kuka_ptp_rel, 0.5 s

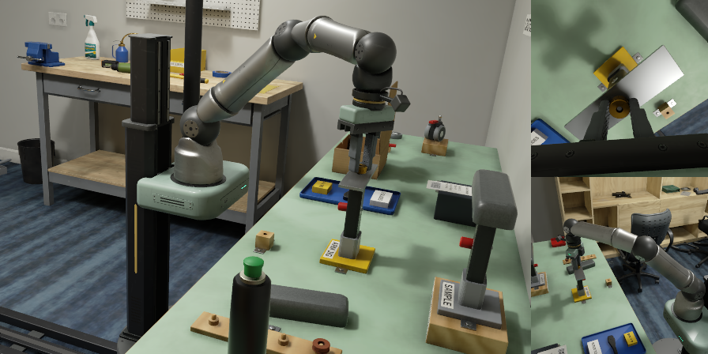R joints 3 42 -55 66 33 87 165, 555 -311 211, 0 0 -100, -58 -81 0, 26. Torso joints 426. Base. Camera 705 -1361 520, -30 90 -32, 94 34 7

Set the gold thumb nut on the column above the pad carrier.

PTP_REL {A1 0.03, A2 -0.08, A3 0.01, A4 -0.23, A5 -0.11, A6 0.22, A7 0.05}
GRIP(40.7)
